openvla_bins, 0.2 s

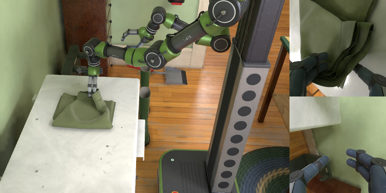R -99 -291 1833, -90 30 33, -44 -74 -52, 35, tips 0 -27 145, 12 26 146, -12 25 146. L -255 -11 1685, -4 100 3, -1 -3 100, 40, tips 0 30 146, 12 -28 147, -12 -28 147. Base. Camera 1929, 4 -79 -61

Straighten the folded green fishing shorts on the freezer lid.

128 128 128 128 128 128 71 128 128 128 128 128 128 128 128 128 129 128 129 128 128 128 81 128 128 128 128 128 128 128 128 128 128 128 128
